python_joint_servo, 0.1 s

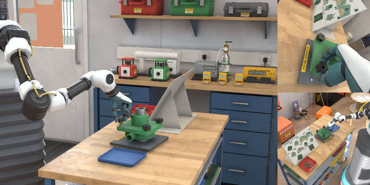R joints -6 49 122 44 -69 10, 413 -359 122, 0 0 -100, 97 25 0, 28, tips 15 26 124, 24 68 125, 6 70 125, -10 42 56, -22 42 51. Torso joints 461. Base. Camera -395 -1956 615, 48 85 -20, 87 -49 1
arm.servo_j([-0.107, 0.850, 2.130, 0.761, -1.201, 0.181])
arm.gripper.move(0.028)
arm.move_thumb(0.015, 0.026, 0.124)
arm.move_index(0.024, 0.068, 0.125)
arm.move_middle(0.006, 0.070, 0.125)
arm.move_ring(-0.010, 0.042, 0.056)
arm.move_little(-0.022, 0.042, 0.051)
torso.move(0.461)
base.move(0.000, 0.000, 0.000)

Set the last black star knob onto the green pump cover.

arm.servo_j([-0.104, 0.801, 2.113, 0.715, -1.212, 0.165])
arm.gripper.move(0.013)
arm.move_thumb(0.017, 0.047, 0.118)
arm.move_index(0.023, 0.058, 0.122)
arm.move_middle(0.006, 0.060, 0.122)
arm.move_ring(-0.010, 0.043, 0.056)
arm.move_little(-0.021, 0.041, 0.052)
